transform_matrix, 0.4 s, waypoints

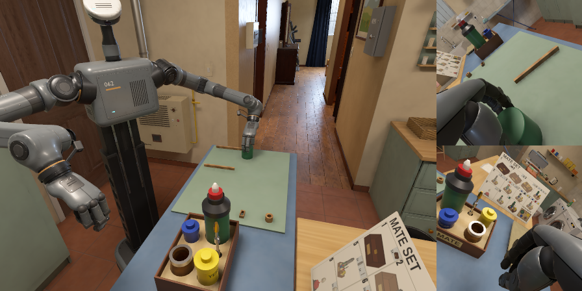R 578 -319 244, 1 0 -100, 94 34 1, 5, tips 16 36 124, 24 58 125, 6 58 125, -13 40 66. L 375 477 70, 1 -2 -100, -50 87 -2, 54, tips 16 -11 123, 27 -81 125, 6 -83 125, -13 -41 57. Base. Camera 1105 -381 663, -66 59 -46, 68 73 -4
right matrix: -0.343 0.939 0.007 0.578 0.939 0.343 0.000 -0.319 -0.002 0.006 -1.000 0.244; gripper: 0.005; thumb: 0.016 0.036 0.124; index: 0.024 0.058 0.125; middle: 0.006 0.058 0.125; ring: -0.013 0.040 0.066
left matrix: -0.866 -0.500 0.011 0.375 -0.500 0.866 -0.015 0.477 -0.002 -0.019 -1.000 0.070; gripper: 0.054; thumb: 0.016 -0.011 0.123; index: 0.027 -0.081 0.125; middle: 0.006 -0.083 0.125; ring: -0.013 -0.041 0.057
base: 0.000 0.000 0.000

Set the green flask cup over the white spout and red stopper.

right thumb: 0.017 0.036 0.124; index: 0.025 0.058 0.125; middle: 0.006 0.057 0.125; ring: -0.013 0.041 0.067
left matrix: -0.882 -0.471 0.011 0.395 -0.471 0.882 -0.016 0.444 -0.002 -0.020 -1.000 0.116; gripper: 0.039; thumb: 0.019 -0.031 0.121; index: 0.026 -0.071 0.124; middle: 0.006 -0.072 0.123
